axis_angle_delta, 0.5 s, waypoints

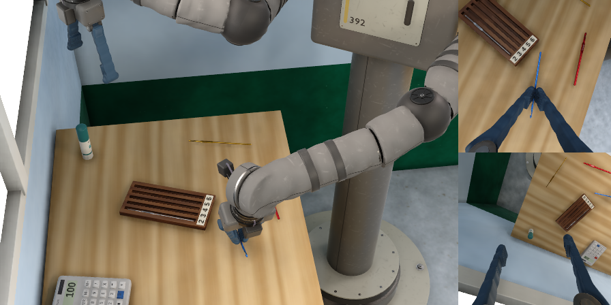R 449 -511 283, 0 0 -100, 45 89 0, 124. L 572 -129 37, -25 -23 -94, -68 74 0, 0. Camera 1400 248 1244, -62 -30 -73, -41 91 -2

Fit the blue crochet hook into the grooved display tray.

right position: 0.0 0.0 0.0
left position: -0.1 -0.5 1.0; rotation: -0.05 -0.28 0.96 1.6; gripper: 0.0
